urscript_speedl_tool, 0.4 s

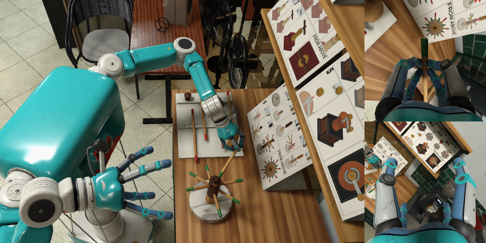R -37 564 282, 92 24 31, 30 8 -95, 126, tips 0 -73 123, 72 0 123, 0 72 123, -72 0 123. L 246 1028 667, 52 79 -32, 85 -45 28, 13, tips 0 13 123, 14 0 122, 0 -14 122, -13 0 122. Base. Camera 2054, 2 79 61, 100 -2 0

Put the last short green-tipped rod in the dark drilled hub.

speedl(in_tool([0.000, 0.000, 0.000, 0.00, 0.00, 0.00]), a=5) # right
rq_move(0) # right
set_thumb([0.000, 0.000, 0.000]) # right
set_index([0.000, 0.000, 0.000]) # right
set_middle([0.000, 0.000, 0.000]) # right
set_ring([0.000, 0.000, 0.000]) # right
speedl(in_tool([-0.016, -0.018, -0.001, 0.00, 0.00, 0.00]), a=5) # left
rq_move(255) # left
set_thumb([0.000, 0.000, 0.000]) # left
set_index([0.000, 0.000, 0.000]) # left
set_middle([0.000, 0.000, 0.000]) # left
set_ring([0.000, 0.000, 0.000]) # left
set_base([0.000, 0.000, 0.000])
